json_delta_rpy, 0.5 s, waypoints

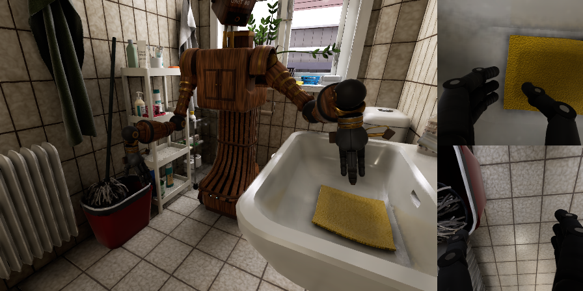R 578 -237 488, 0 0 -100, 0 100 0, 126, tips 0 -75 145, 23 74 147, 0 74 147, -23 74 147. L 539 655 722, -2 22 -97, 100 -2 -2, 34, tips 0 27 145, 23 -25 146, 0 -25 146, -23 -25 146. Camera 1216 579 1011, -82 -45 -34, -48 88 1

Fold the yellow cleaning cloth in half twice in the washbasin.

{"right": {"position": {"x": 0.2, "y": 0.1, "z": -6.2}}, "left": {"position": {"x": 0.4, "y": 0.1, "z": -6.2}, "rotation": {"roll": 0.0, "pitch": 0.0, "yaw": -0.4}, "thumb": {"thumb_x": 0.0, "thumb_y": 0.5, "thumb_z": 0.1}, "index": {"index_x": 0.0, "index_y": -0.7, "index_z": 0.2}, "middle": {"middle_x": 0.0, "middle_y": -0.7, "middle_z": 0.2}, "ring": {"ring_x": 0.0, "ring_y": -0.7, "ring_z": 0.2}}}
